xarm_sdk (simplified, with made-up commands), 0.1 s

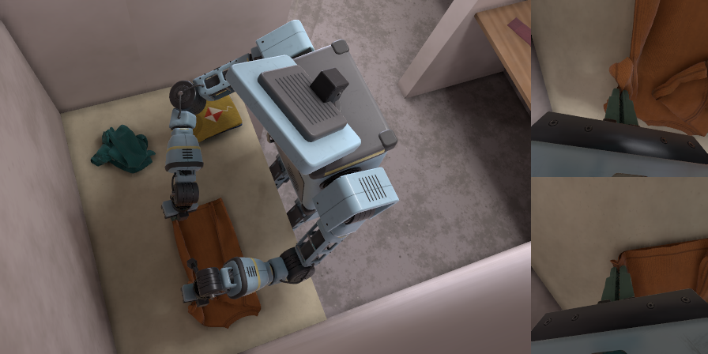R 468 -6 51, 26 1 -97, -97 -1 -26, 3. L 495 288 90, 26 1 -96, -96 14 -26, 3. Base. Camera 500 479 1670, -23 -30 -93, -92 37 11
right.set_servo_cartesian([468.2, -6.2, 51.2, -165.2, 0.5, -89.5])
right.set_gripper_position(27)
left.set_servo_cartesian([495.1, 287.7, 90.1, -165.0, 2.7, -97.7])
left.set_gripper_position(27)
base.move(0.0, 0.0, 0.0)

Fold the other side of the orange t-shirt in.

right.set_servo_cartesian([457.4, -7.0, 52.5, -162.1, 0.6, -89.5])
right.set_gripper_position(8)
left.set_servo_cartesian([469.2, 286.8, 93.6, -162.0, 1.6, -93.1])
left.set_gripper_position(11)
base.move(-0.2, -0.1, 0.0)
